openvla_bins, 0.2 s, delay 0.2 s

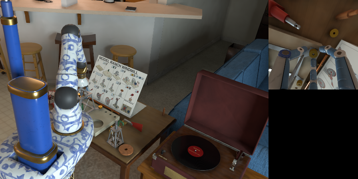R -358 45 1743, -9 86 51, 71 -30 63, 40, tips 0 -27 146, 24 14 147, -24 15 147. Base. Camera 1009, 8 -86 -51

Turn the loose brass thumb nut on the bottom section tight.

128 128 128 127 123 125 69 128 129 128 125 127 128 130 128 128 128 128 128
